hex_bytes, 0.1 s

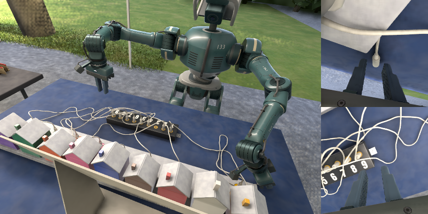R -234 426 649, 0 100 2, -90 -1 45, 24. L 437 573 320, 63 78 -3, 4 0 100, 27. Base. Camera 597, 4 62 79, 100 -7 0

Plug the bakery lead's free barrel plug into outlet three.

800800800800800800C8681A7F881E800800800C0F800800800
